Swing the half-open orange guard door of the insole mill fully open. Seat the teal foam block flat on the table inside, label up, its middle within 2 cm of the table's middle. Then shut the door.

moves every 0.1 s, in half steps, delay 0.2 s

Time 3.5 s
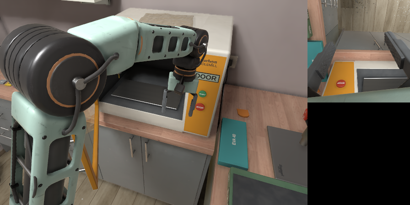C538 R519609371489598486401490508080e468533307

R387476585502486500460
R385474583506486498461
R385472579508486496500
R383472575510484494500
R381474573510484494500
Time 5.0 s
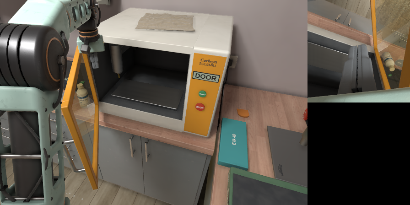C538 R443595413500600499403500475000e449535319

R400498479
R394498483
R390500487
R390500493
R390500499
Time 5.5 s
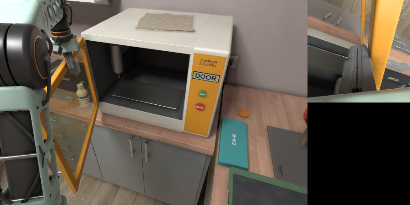C538 R421594410500600500403500474000e443534318

R392500507
R396500511
R410500515
R422500517
R438498515
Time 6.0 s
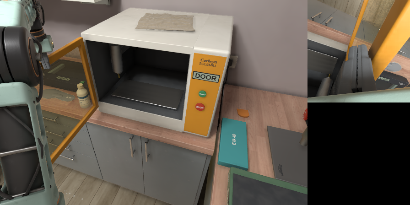C538 R396594410500600500403500474000e434539325

R452498511
R470498506
R482498502
R488500504
hold
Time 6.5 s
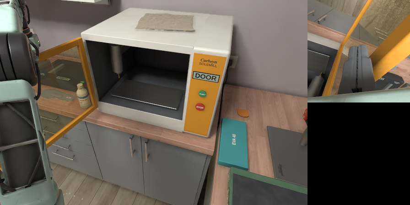C538 R386594413500600500403500474000e429542331

hold
hold
hold
hold
R510504500498500500500
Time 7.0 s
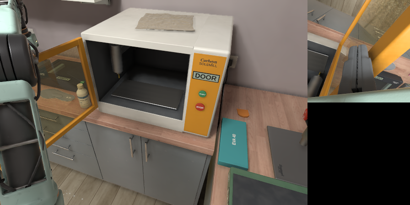C538 R385594414500600500404500474000e428543331

R524508496496502502500
R556518495492504502500
R584524489488508504500
R612540487484510504500
R624544485482510506500
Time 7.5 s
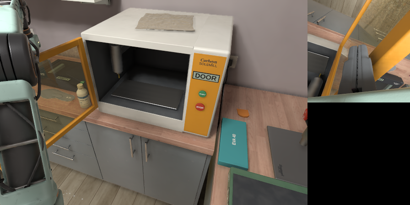C538 R389595413499600498403499475000e432541330

R630544481484510506500
R634544480488510506500
R634546484490512504500
R634548486492512504500
R634548486494510504500
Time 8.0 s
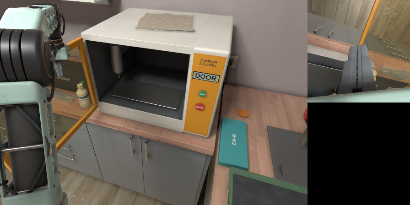C538 R413604410495599487402493482000e441539327

R634548484496510502500
R634550488496510502500
R632552488498510502500
R632552488500510500500
R634552488500510500500
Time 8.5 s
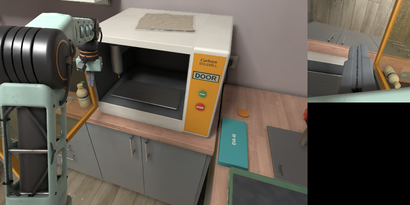C538 R441614407491598483401489490000e450538325

R634554488502510500500
R634556490502510500500
R632556490504510500500e554514507
R634554490506510498500
R634554490506510498500
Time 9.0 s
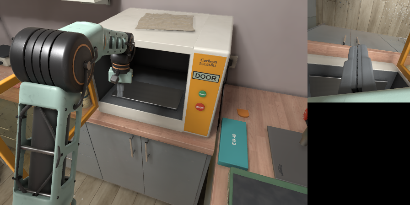C538 R469626405489598484401488497000e460539326

R632556490508510498500
R632556490508512498500
R632558492510512498540
R634558492510512496540
R634558492510510496540
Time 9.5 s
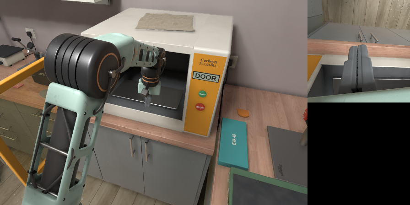C538 R497637404489599490401489504000e471544328

R634560492512510496540
R634560492512510496534
R634562492514512496500
R630560487514512494500
R630560491516512494500
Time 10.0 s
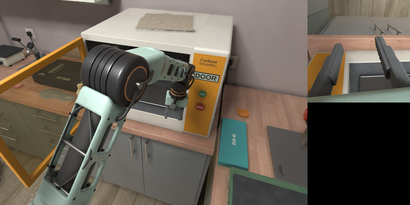C538 R525650403490599498401490511057e485551331

R630564499516510494500
R630566501516510494500
R628566497518510492500
R628566495518512492500
R628568495520512492500
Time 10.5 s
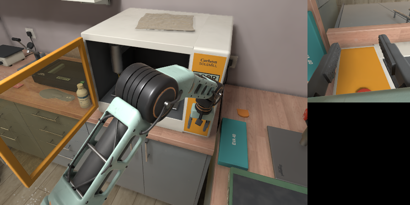C538 R553663401494599509402492518060e500562332

R630570491520512490500
R628574491520512490500
R624576493522512488500
R616582495522512488500
R604582495518510486500
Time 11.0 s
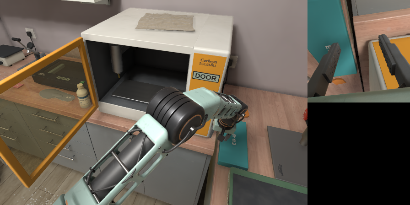C538 R580678400500597522403495525060e516578330

R588578497516508488500
R562562499510506490500
R540546498508504492500
R518526498
hold
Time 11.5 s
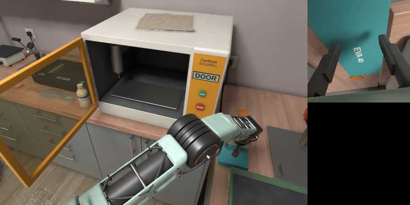C538 R601695399510594534405498532060e527597327

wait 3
R500498500
hold
R500500500
R498506500
R498514500
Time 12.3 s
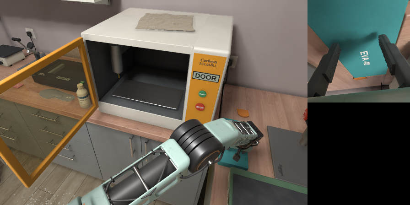C538 R603698398512593536405500532060e528599327

R496522498
R496526498
R496528498
R498524498
R500518500
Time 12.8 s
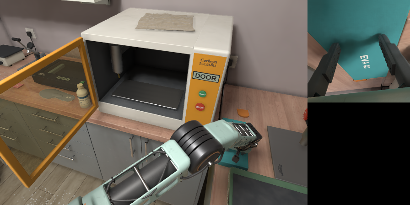C538 R603701398512593536405500532060e529601327

R498516500
R494512502500502500500
R486512506500504500500
R476510510
R462510514498506502500
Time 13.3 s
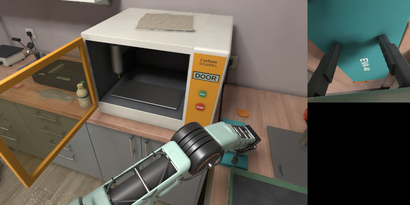C538 R602703398513592536406500533059e529601327

R450510517498508502500
R444510519498508502500
R446512519498508500500
R454510517
R462510514500504502500
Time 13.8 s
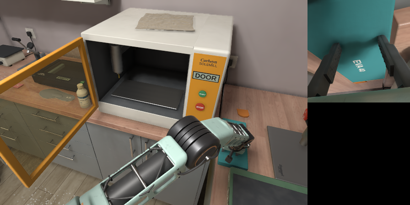C538 R597703400515593535407500537056e526597329

R472512510
hold
R486512506
hold
hold
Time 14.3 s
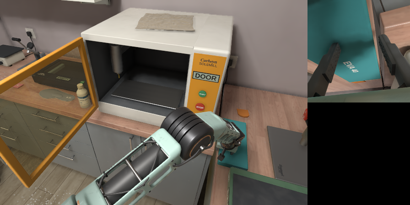C538 R592703402518592534409502541060e522592332

hold
R490502504
R492494504500498506510
R496480502500500506500
R508472498502502504500
R530470490502510506500
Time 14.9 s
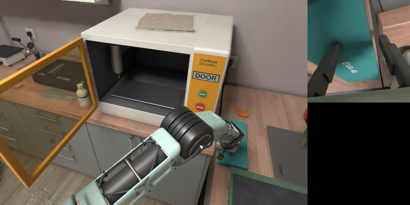C538 R591703402516593534408501540060e522592332

R546478481504516508500
R562490477504520510500
R570496475504522510500
R574498473506524512500
R570498473506524512500
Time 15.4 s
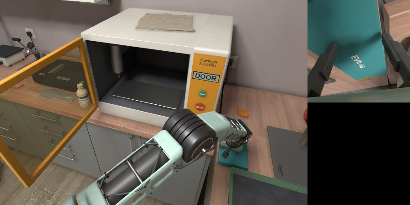C538 R597699400514593534412496547070e524594330

R560500479504520510500
R546500483502516506500
R526504490
R512508494
R504516498
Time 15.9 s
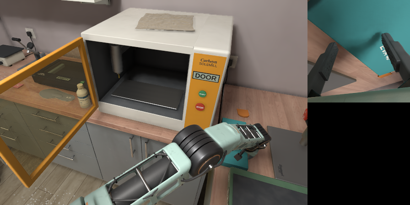C538 R611699395512593535421488560070e530607327

R502522500
R500522500502500500500
R500516500
R496510500
R490506500500502500500
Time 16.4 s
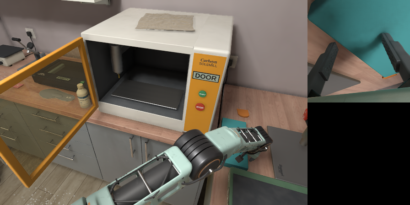C538 R612702395513593535422488561070e531609327

R480504504
R470502508498504500500
R456502511498506502500
R444504515498508502500
R438506519500508502500
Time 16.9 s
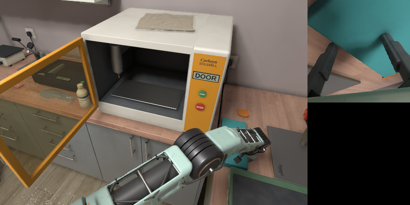C538 R611703395514592535423488562071e530605327

R442506521500508502496
R450508519
R460508518
hold
hold
